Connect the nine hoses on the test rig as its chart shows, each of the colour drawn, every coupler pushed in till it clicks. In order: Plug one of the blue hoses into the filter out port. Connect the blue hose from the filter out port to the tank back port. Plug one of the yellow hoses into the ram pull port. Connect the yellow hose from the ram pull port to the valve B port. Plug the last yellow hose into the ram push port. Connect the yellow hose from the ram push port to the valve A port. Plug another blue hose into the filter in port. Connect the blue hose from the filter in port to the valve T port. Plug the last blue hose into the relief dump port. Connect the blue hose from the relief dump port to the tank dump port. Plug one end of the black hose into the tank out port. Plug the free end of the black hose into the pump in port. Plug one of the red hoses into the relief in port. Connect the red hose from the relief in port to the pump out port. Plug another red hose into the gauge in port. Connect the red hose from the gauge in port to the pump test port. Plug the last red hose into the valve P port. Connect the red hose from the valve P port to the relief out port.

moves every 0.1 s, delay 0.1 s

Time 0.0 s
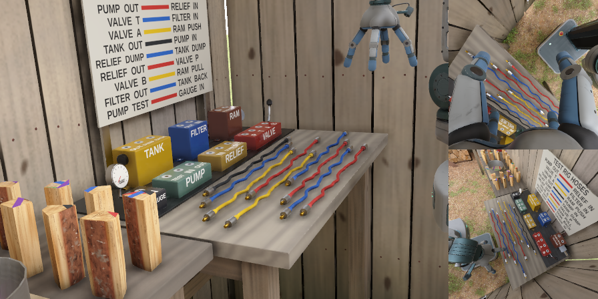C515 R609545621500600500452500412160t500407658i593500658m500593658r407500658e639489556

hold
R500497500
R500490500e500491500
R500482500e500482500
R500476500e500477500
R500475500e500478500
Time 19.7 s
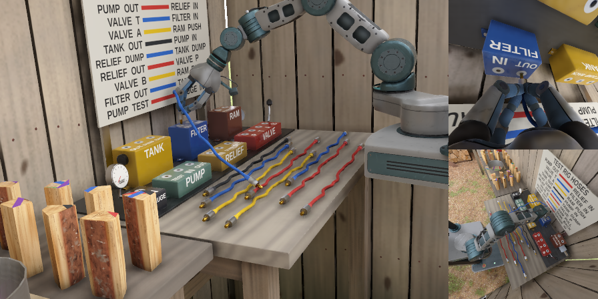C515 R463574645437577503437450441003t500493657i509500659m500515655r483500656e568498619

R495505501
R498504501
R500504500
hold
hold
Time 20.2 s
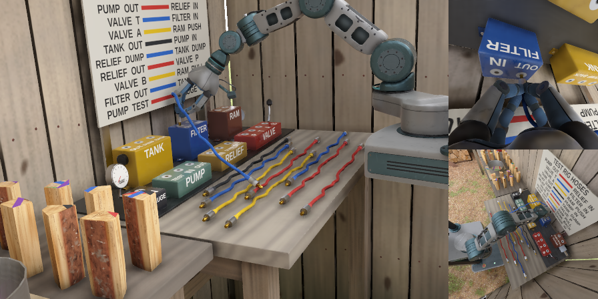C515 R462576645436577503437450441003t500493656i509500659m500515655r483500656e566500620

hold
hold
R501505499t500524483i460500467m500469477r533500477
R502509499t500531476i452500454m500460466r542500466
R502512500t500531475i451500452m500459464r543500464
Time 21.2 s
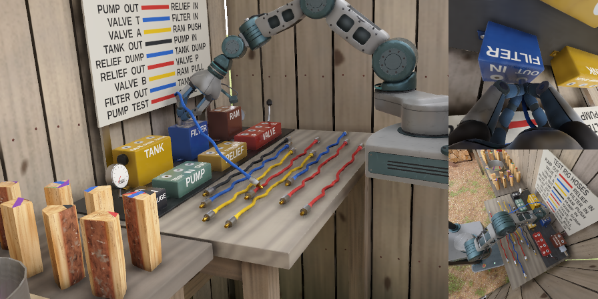C515 R462579645434575503438449440001t500494655i509500659m500514654r485500655e566500620

R502518499r542500464
hold
Rm500460465
hold
Rt500528479i454500457m500463470r538500469
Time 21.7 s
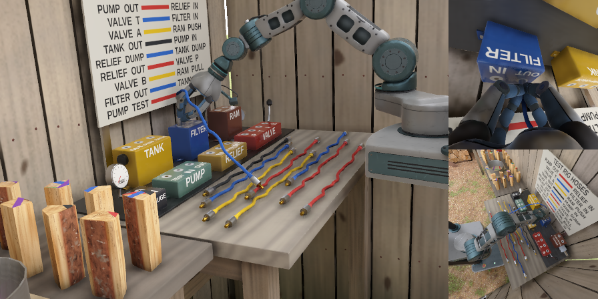C515 R462579645433575504439448440001t500494655i509500659m500514654r485500655e566501621

R501516499t500526481i456500461m500466473r536500472
R501510499t500516488i468500474m500475483r527500482
R500503500t500496498i494500491m500494496r507500496
R500502500t500482502i514500498m500510503r492500502
R500502500500500498500t500482502i516500499m500512503r490500502
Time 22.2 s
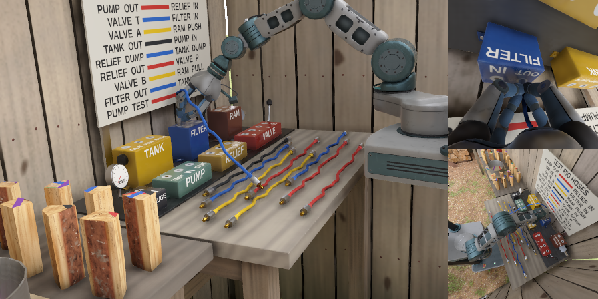C515 R462579645435576503438449441005t500491655i510500657m500516655r483500655e566500620

Rt500485503m500513503r489500502
Rm500510502r492500502
Rm500507502r498500501
hold
Rm500503501
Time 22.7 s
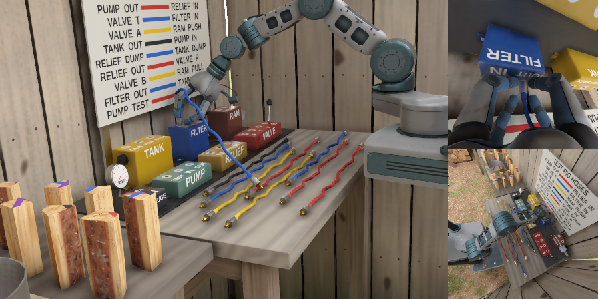C515 R463580645436577503437450441035t500474657i525500657m500529658r473500658e566500620

hold
R503497499m500501500
R508493499m500500499
R516484499m500499499
R526475498
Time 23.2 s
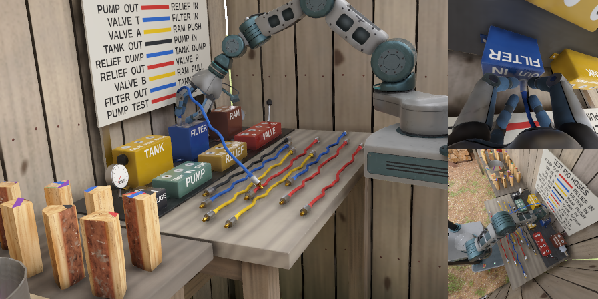C515 R465578645436577503437450441035t500474657i525500657m500528658r474500658e567499620

R534469496m500499500
R539468493
R540474486
R538482477m500499500
R536489467
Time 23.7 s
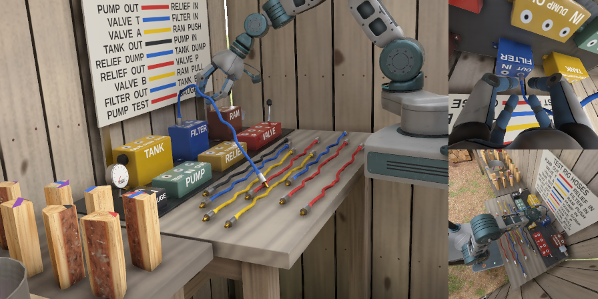C515 R483563640436576503437450441033t500474657i525500657m500527658r474500658e585487616

R535496460
R534500456499501497500
R534501454499503495500
R533501453499505492500
R532501453498507487500
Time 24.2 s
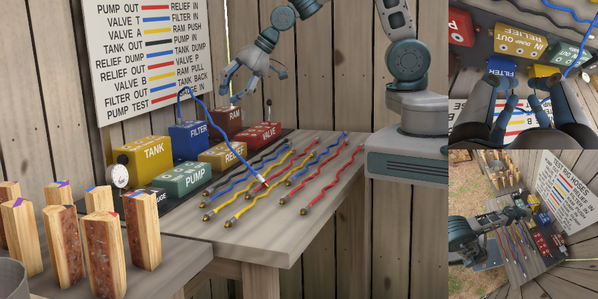C515 R502561619439579505434452443033t500474657i525500657m500526657r474500658e604479605

R531501454497510483500
R531500454496512481500
R528502454495512481500
R523506454494512480500
R513512455494513480500
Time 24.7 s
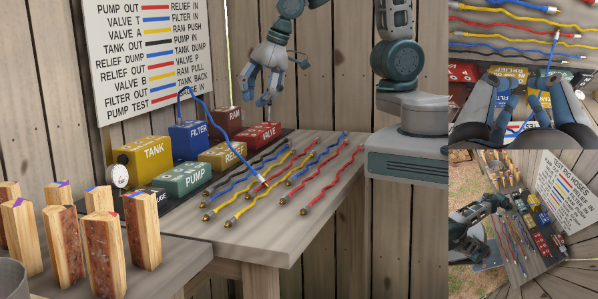C515 R520562593469595508411474462033t500474657i525500657m500526657r474500658e607476598

R500520457493513481500
R489528459491513481500e444514486
R482532460490513482500e438520486
R481534463490513483500e438522488
R480535465490512485500e441521490
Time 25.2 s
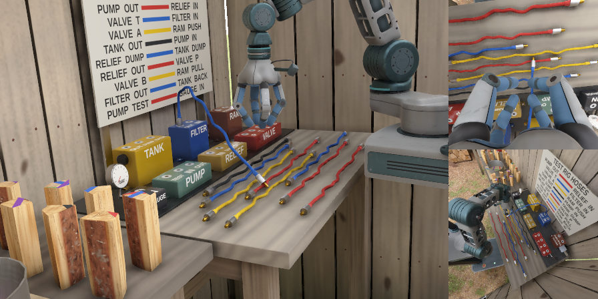C515 R517574573499600498401499484033t500474657i526500657m500526657r474500658e585481592

R483534472490510488500e449521494
R489530481491508491500e462520499
R494526490494506494500
R497523496496504496500
R499518499497503498500
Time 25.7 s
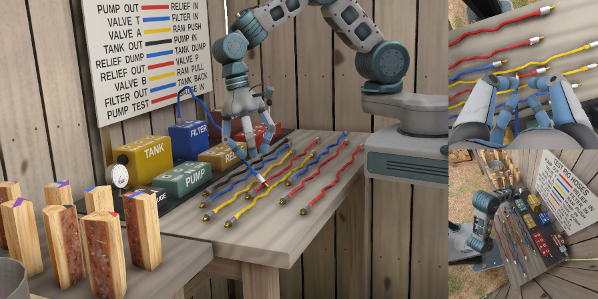C515 R511590561516597485401516498033t500474657i526500657m500526657r474500658e561491588

R499512500498502499500
R500506500
R500502500
hold
hold
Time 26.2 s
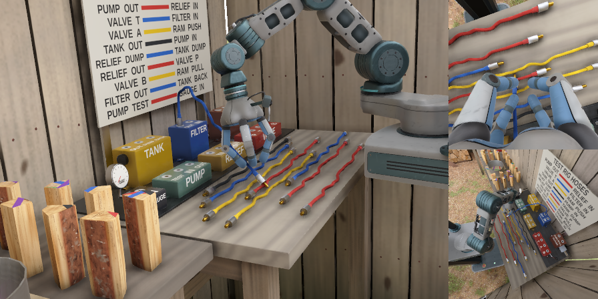C515 R511595561518597482402518500033t500474657i526500657m500526657r474500658e558494589

R500500500
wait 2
R504500504500498500500
R508500507501496501500
R510500509501495502500
R509500508501496502500
R506500505
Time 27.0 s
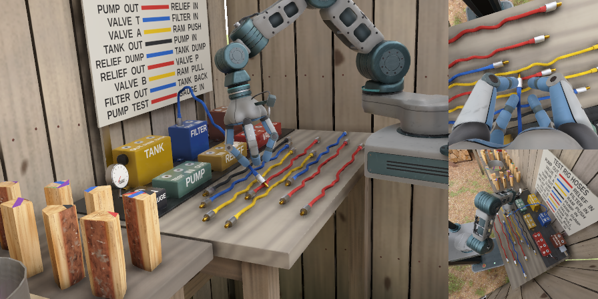C515 R513595563517597483401516496033t500474657i526500657m500526657r474500658e560493590

R502499502501499500500
hold
hold
hold
R499505500499500499500
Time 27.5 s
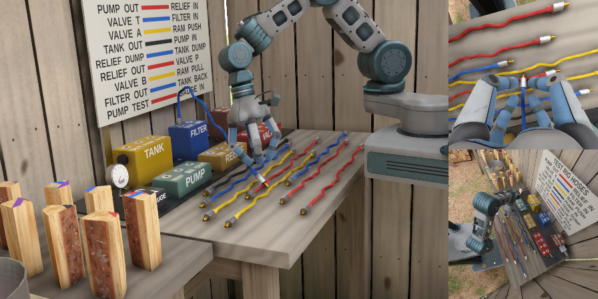C515 R515595565517597485401516494033t500474657i526500657m500526657r474500658e562492590

R499510501498500498500
R498516502498500498500
R498520502498500499500
R499518500
R500513500500500500500
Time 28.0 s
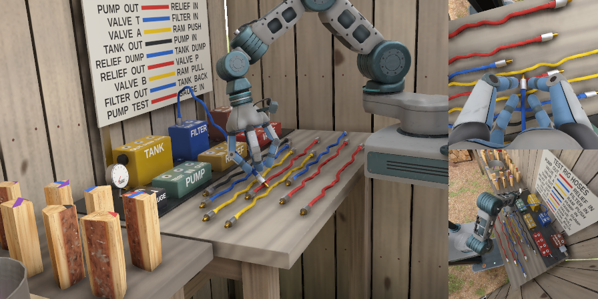C515 R514601565519597482402518493033t500474657i526500657m500526657r474500658e558496590

R501507500
hold
hold
Rt500505500i496500500m500495500r506500499
hold
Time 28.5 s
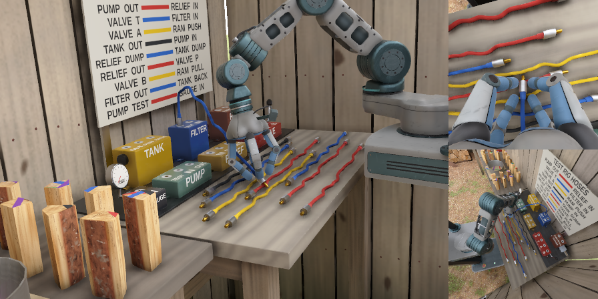C515 R514604565519597482402518493033t500474658i525500657m500526657r474500658e556497590

Rt500505500i496500500m500495500r506500500
Rt500505500i496500500m500495500r505500500
Rt500505500i496500500m500495500r504500500
Rt500505500i496500500m500495500r505500500
Rt500505500i496500500m500500499r500500499
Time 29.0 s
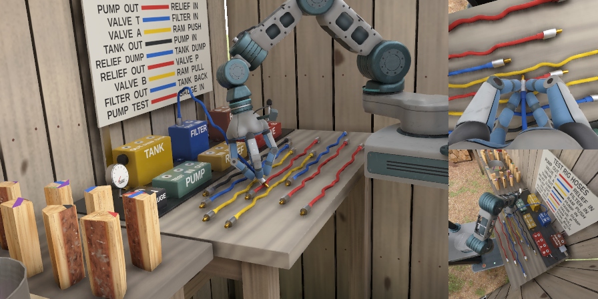C515 R514604565519597482402518493018t500482658i519500657m500519658r481500658e556497590

Rt500505500i496500501m500501500r499500500
Rt500505499i496500500
Rt500505500i495500500
Rt500505500i494500500
Rt500499500m500499499
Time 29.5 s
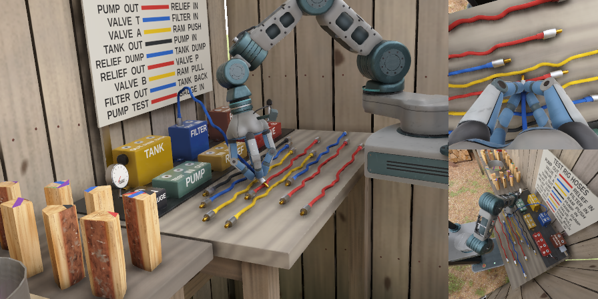C515 R514604565519597482402518493012t500490658i513500658m500521658r480500658e556497590

Ri494500500
Ri493500499
Rt500509496i488500493m500488495r512500495
Rt500517492i478500485m500477488r523500488
Rt500523486i469500475m500468480r532500479
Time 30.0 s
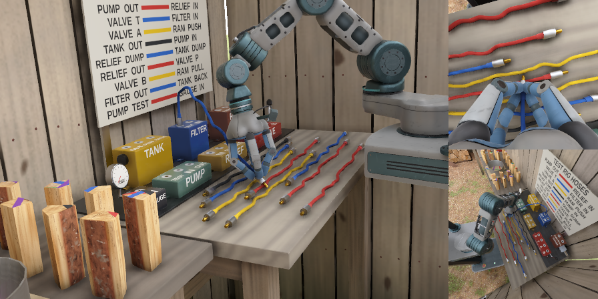C515 R514604565519597482402518493009t500490657i510500658m500518657r481500658e556497590

Rt500519489i473500481m500474484r527500483
Ri473500481m500474484r527500483
Rt500519489
Rt500519488i472500480m500473483r528500482
hold
Rt500520487i471500479m500472482r529500481
Ri471500478
R500496501t500521487i470500478m500471481r530500480
R500490500
R497481501501500502500
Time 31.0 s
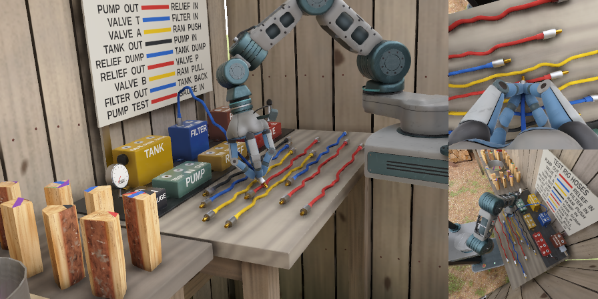C515 R514604565519596482402518493006t500491657i509500657m500517656r483500657e556497590

R493471504503499503500
R485466509505499505500
R475466514506499507500
R467469519507499508500
R461473522508499508500
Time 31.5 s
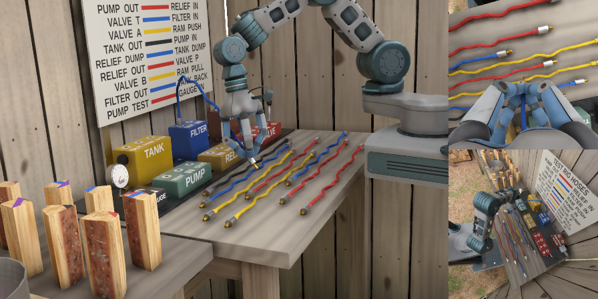C515 R508589569512599488401511493006t500492657i509500657m500517656r483500657e562491590

R458475524508499508500
R457476525508499509500
R457476525508499509500
R457476525508499509500
R456476524509499510500
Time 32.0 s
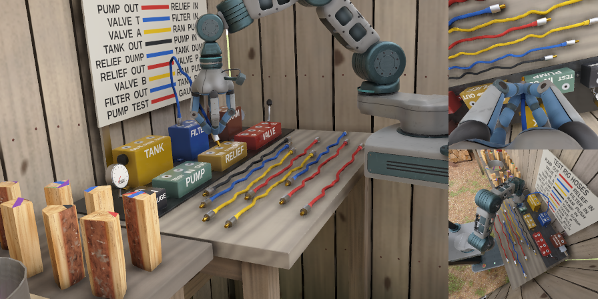C515 R483574583495600503400496491006t500492657i509500657m500517656r483500657e555493588

R456476525509499510500
R457476525508499510500
R456477525508499510500
R458481525509499510500
R460489524509499510500
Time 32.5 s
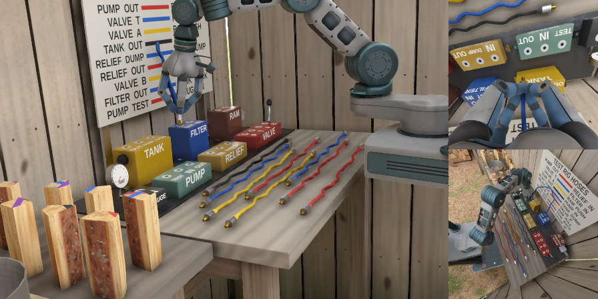C515 R462563595480597514402482489006t500492657i509500657m500517656r483500657e546496584

R465502522508499509500e481516497
R471516519507499508500e487518502
R479524515506499507500
R487525509504500505500
R493521505502500503500
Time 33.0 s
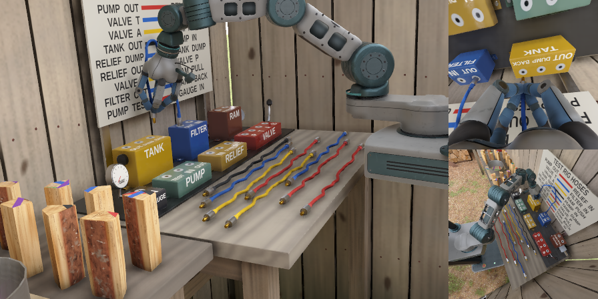C515 R444566606466590526406469484006t500492657i509500657m500517656r483500657e537504583

R497514503
R499507501
hold
hold
hold
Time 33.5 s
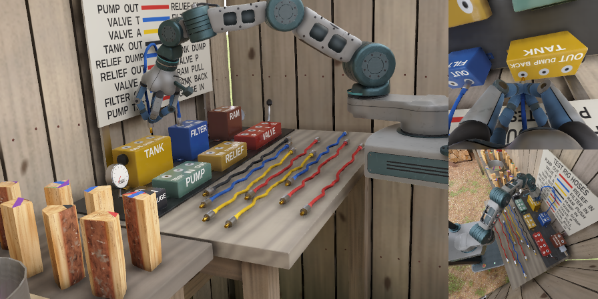C515 R443571607464589527407467483006t500492657i509500657m500517656r483500657e536505584

hold
hold
R502504499502500502500
R503508499503500503500
R501508500
R497506502
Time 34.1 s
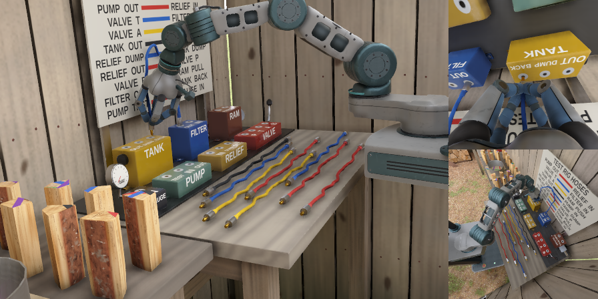C515 R444573607462588529408465483006t500492657i509500657m500517656r483500657e538505584

R495505504
R496505503
R499505501
R501503500
R501501500
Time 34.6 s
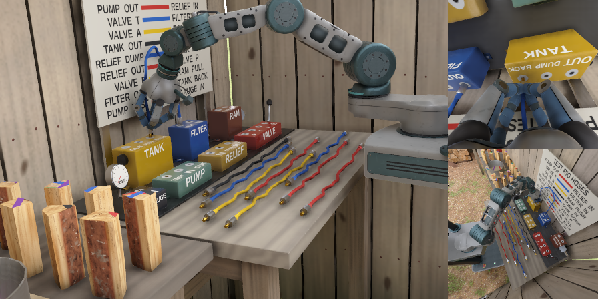C515 R442576608462588529408465483006t500492657i509500657m500517656r483500657e536507584

R501501500
hold
hold
hold
R500504500t500524484i466500472m500466476r535500475
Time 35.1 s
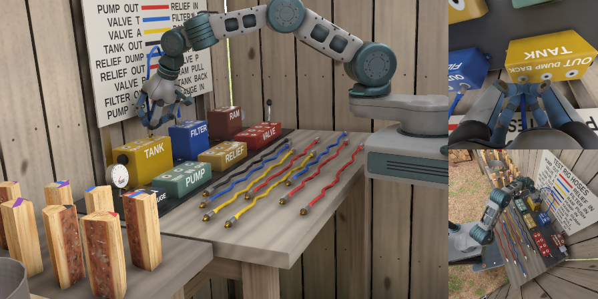C515 R442576608461587529408465483005t500492657i509500657m500516656r483500657e537507584

R501508499t500531476i457500459m500457464r544500463
R502510499t500532475i456500457m500456462r545500461
R501512500
R502513499m500456462
R502516499
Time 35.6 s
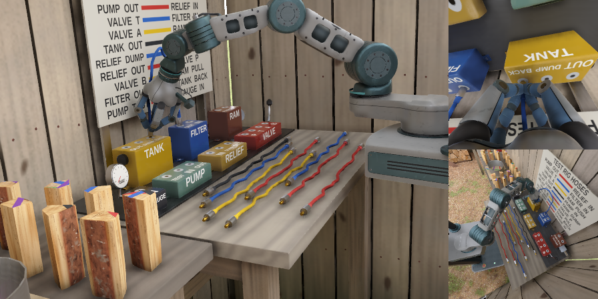C515 R443578608460587530408464483004t500492656i508500657m500516656r483500656e537507584

R502519499
R502522499
R502522499
hold
R502521499499499496500
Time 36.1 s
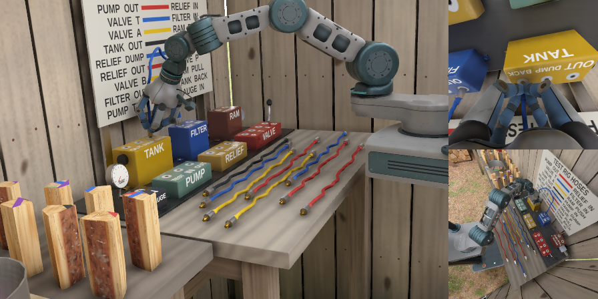C515 R443578607459586530409462483004t500493656i508500657m500516656r484500656e537507584

hold
hold
R502524500
R502527500
R502526499
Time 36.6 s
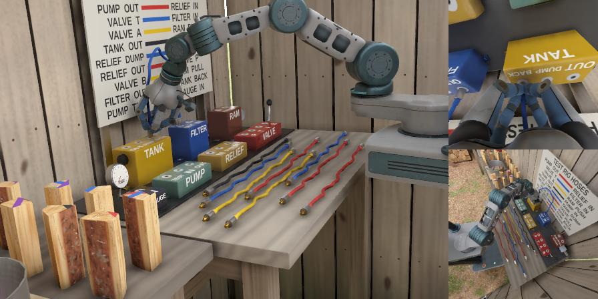C515 R442580608458586531409462482005t500493656i508500657m500517656r484500656e537507584

hold
hold
R502512499t500530476i457500458m500456462r543500463
R501504500t500520485i468500472m500466475r534500475
R500503500t500499496i494500492m500488492r511500493
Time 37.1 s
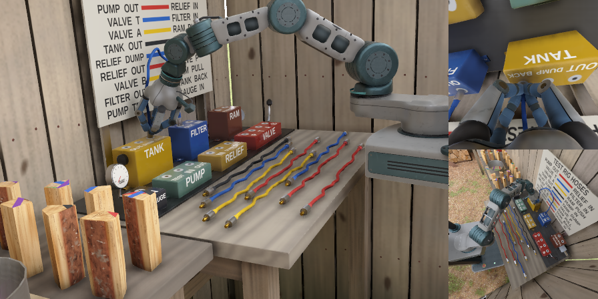C515 R442580608460586530409463482005t500493656i508500657m500517656r484500656e537507584

R501503500t500484501i515500500m500507500r493500501
Rt500483502i517500501m500510501r490500501
Ri515500503m500510502r490500502
Rm500508502r491500502
Rm500502501r497500501
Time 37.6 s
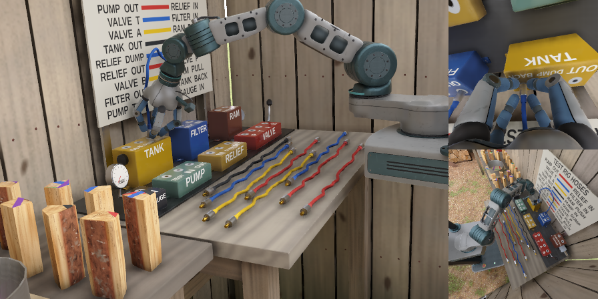C515 R443581608461587529408465482033t500475657i525500657m500527657r473500657e537508584

Rm500499500r501500500
R501497499
R503493497499499499500
R509486495498496498500
R514479493497492496500
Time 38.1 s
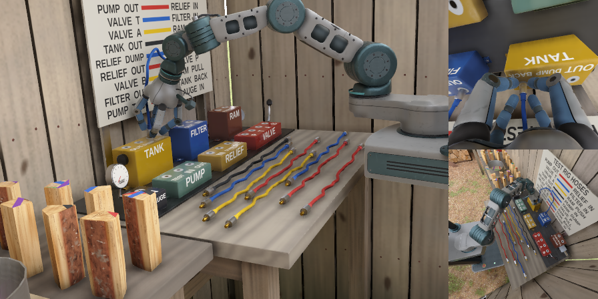C515 R443579607462588528408466481033t500475657i526500658m500527658r474500657e537507584

R522478495495488492500
R529482499494484489500
R536491506493481487500
R542500511493479485500e518495528
R544506515494478484500
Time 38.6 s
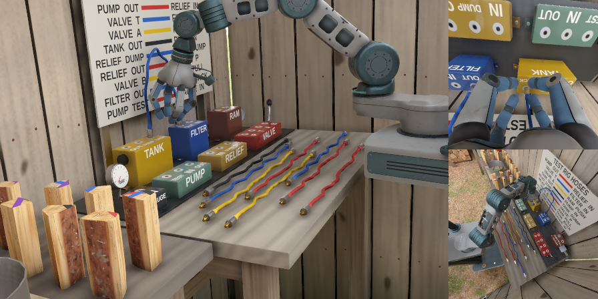C515 R461571607475596509412481456033t500475657i526500658m500526658r474500657e548498595

R545509517495478483500
R545510517497478483500
R545511517498478483500
R546511516499478483500
R546511516501478483500
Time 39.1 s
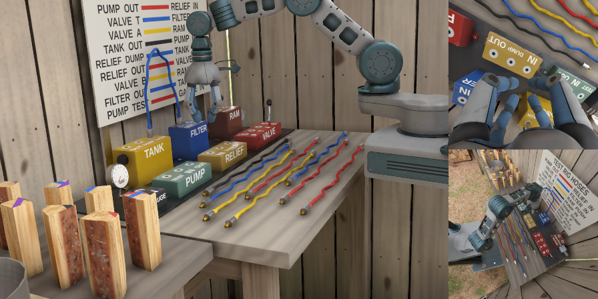C515 R482575615500600500431500428033t500475657i526500658m500526658r474500657e552497602

R545511515503478483500
R545511515504478483500
R545511514505478483500
R546511514507478483500
R546511514509478484500
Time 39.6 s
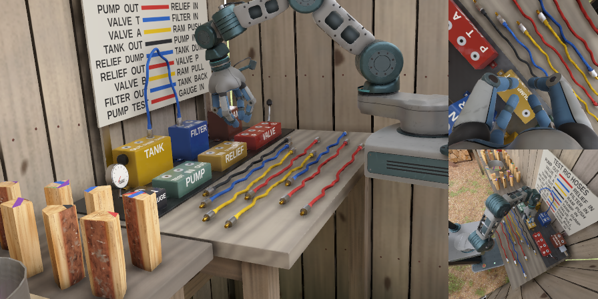C515 R507581623526596511467519408033t500474657i526500658m500526658r474500657e554496600

R547511514511478485500
R547510514512478486500
R547510514512478486500
R545512514512479488500
R540514513512480490500
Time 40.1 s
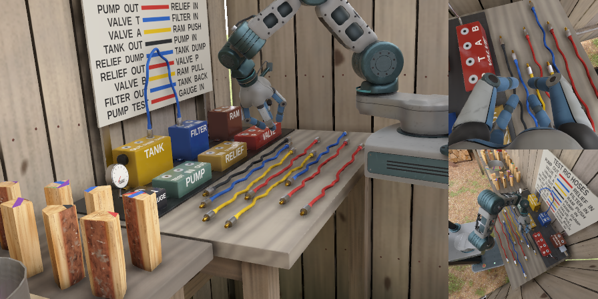C515 R531586632539583541512540409033t500474657i526500658m500526658r474500657e557491593

R533516510511483492500
R523518506510486494500
R513519503507490495500e494511490
R505518501504494497500
R501515500502497499500
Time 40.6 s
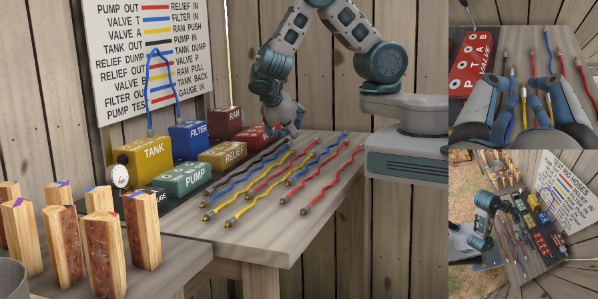C515 R544595636534569563539551423033t500474657i526500658m500526658r474500657e558493587

R500511500501498500500
R500506500
hold
hold
hold
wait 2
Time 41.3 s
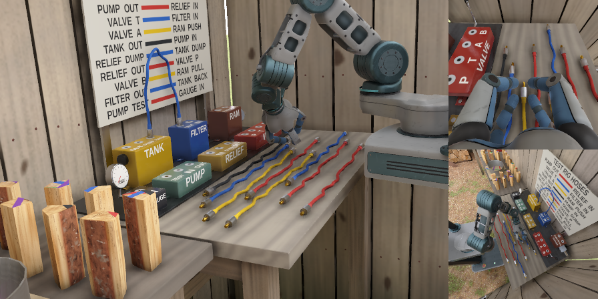C515 R544599636533568565541552425033t500474657i526500658m500526658r474500657e556496586

R500504499500500499500
R500509497
R499515497
R499517498
R500516499
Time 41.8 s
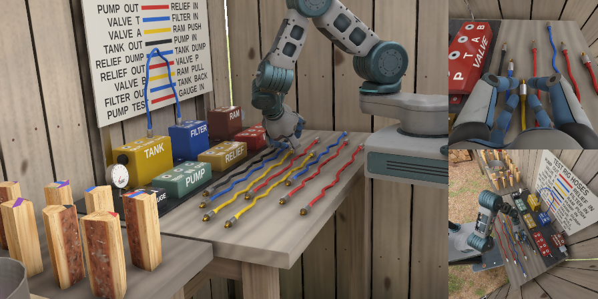C515 R544603635533568565542551425033t500474657i526500658m500526658r474500657e553498585

R500512499
R500508500
R500505500t500504500i495500500m500495500r505500500
R500503500
R500503500t500504500i495500500m500495500r505500500
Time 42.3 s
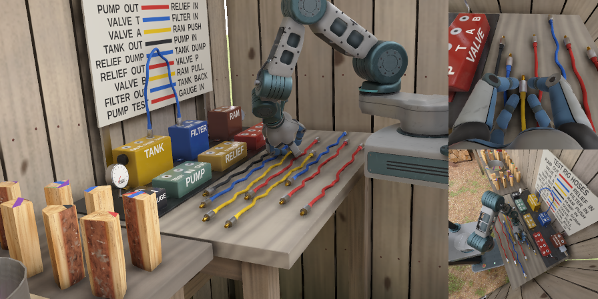C515 R544608635533568565542551425029t500476657i524500658m500524657r476500657e550502584

R500504501t500504500i494500500m500495500r505500500
R500504501t500504500i495500500m500495500r505500500
R500504501t500504500i494500500m500496500r505500500
R500505501t500504500i494500500m500501500r499500500
R500506501t500504500i494500500m500502500
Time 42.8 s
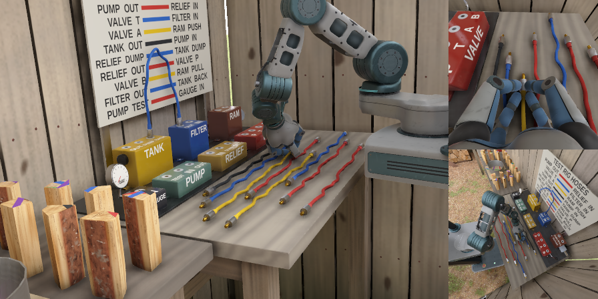C515 R544609635533568565542551425017t500482657i516500658m500519657r482500658e549503584

R500507501t500504500i494500500
Rt500504500i494500499
Rt500504500i494500500
Rt500505500i494500500
Rt500505500i499500499
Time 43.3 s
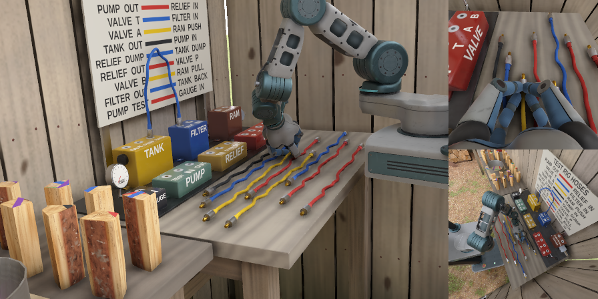C515 R544609635534568565542551425011t500487658i509500659m500518656r482500657e549503584

Rt500506499
Rt500507499
Rt500508499
Rt500505498i497500499
Rt500512493i484500492m500489496r511500495
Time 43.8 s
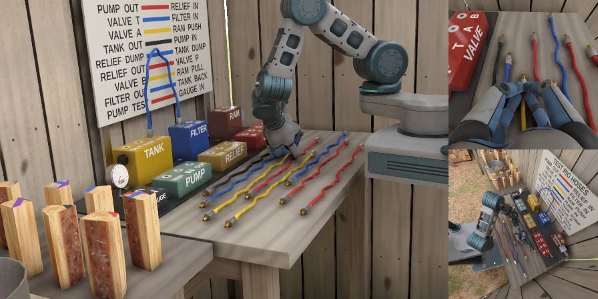C515 R544609635534568565542551425009t500490660i512500659m500518656r482500657e549503584

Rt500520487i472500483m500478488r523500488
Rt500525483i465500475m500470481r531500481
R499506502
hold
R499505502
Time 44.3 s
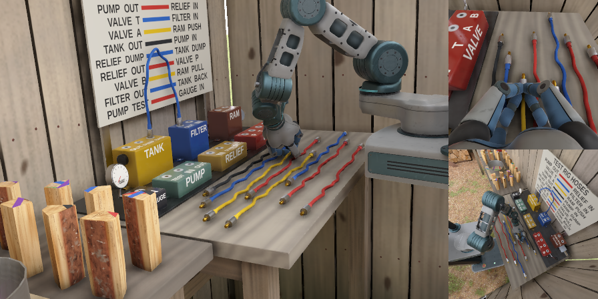C515 R544609635534568565542551425005t500492658i509500658m500516656r484500656e549503584

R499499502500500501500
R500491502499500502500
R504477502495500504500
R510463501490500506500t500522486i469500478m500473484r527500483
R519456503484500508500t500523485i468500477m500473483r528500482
